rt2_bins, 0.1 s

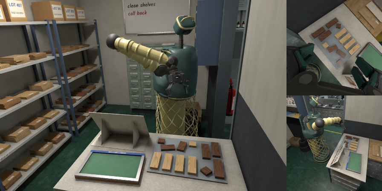R 613 -273 384, 41 4 -91, 9 -100 0, 112. Base. Camera 1727 -780 860, -91 21 -36, 25 97 -5

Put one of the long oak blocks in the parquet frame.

0 128 128 128 128 128 128 0 140 128 118
